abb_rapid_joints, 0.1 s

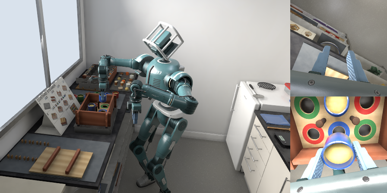R joints 88 45 -82 110 -90 97 92, 428 -176 1015, 1 -1 -100, -45 -89 0, 55. L joints 96 59 -79 101 96 -105 21, 448 302 1087, 0 0 -100, 37 93 0, 34. Torso joints 419. Base. Camera 1108 1329 1838, -52 -73 -44, -83 55 6
T_ROB_R: MoveAbsJ [87.9,45.5,-82.0,110.4,-89.8,96.7,91.5], vmax, fine, tool0;
T_ROB_R: g_MoveTo 55.4;
T_ROB_L: MoveAbsJ [96.1,59.3,-79.5,101.3,96.4,-104.9,21.4], vmax, fine, tool0;
T_ROB_L: g_MoveTo 34.4;
Set_torso [418.8];
Set_base [0.0,0.0,0.0];

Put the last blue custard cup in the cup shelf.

T_ROB_R: MoveAbsJ [86.8,45.7,-82.5,110.8,-90.9,95.7,91.6], vmax, fine, tool0;
T_ROB_R: g_MoveTo 46.3;
Set_base [0.1,0.1,0.0];
